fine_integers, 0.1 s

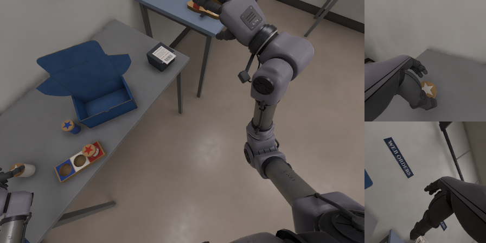R 574 -215 472, 85 20 -48, 34 48 81, 96, tips 15 -12 123, 26 105 124, 5 106 125, -16 106 122, -40 102 103. L 479 636 90, 61 -8 -79, -12 -99 0, 68, tips 15 -5 125, 24 -88 125, 5 -88 125, -11 -40 66, -27 -37 59. Base. Camera 213 -18 758, 34 -11 -93, -31 -95 0
57374,-21476,47224,9949,19469,8318,9600,1502,-1206,12306,2592,10543,12444,500,10634,12532,-1610,10619,12174,-3972,10202,10318,47859,63588,8969,29277,-1804,10039,6774,1520,-544,12455,2426,-8817,12537,500,-8818,12545,-1131,-4014,6611,-2702,-3748,5922,0,0,0

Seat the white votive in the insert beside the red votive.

57382,-21477,47225,9949,19469,8316,9600,1499,-1201,12307,2592,10539,12445,500,10631,12533,-1610,10615,12175,-3972,10200,10320,47867,63590,7775,29246,-1806,10097,6817,1525,-514,12454,2390,-8838,12535,500,-8835,12547,-1152,-4038,6600,-2710,-3761,5910,7,0,-1
